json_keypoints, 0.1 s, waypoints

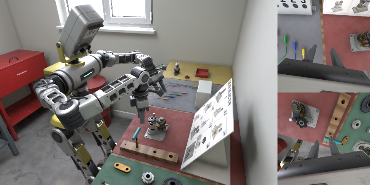R 469 -115 165, 0 0 -100, 57 -82 0, 32. L 458 243 105, 53 -12 -84, -22 -98 1, 46. Camera 744 -725 680, -36 79 -50, 91 40 -3
{"right": {"points": [469.5, -114.5, 285.1, 454.3, -93.1, 165.1, 483.8, -136.3, 165.1]}, "left": {"points": [394.4, 257.3, 205.8, 450.8, 210.4, 105.2, 465.0, 275.1, 104.8]}}

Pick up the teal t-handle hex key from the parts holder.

{"right": {"points": [466.2, -138.5, 281.1, 441.6, -129.3, 161.1, 490.3, -148.3, 161.1]}, "left": {"points": [394.8, 257.5, 205.9, 450.7, 210.5, 105.0, 465.3, 275.1, 104.8]}}
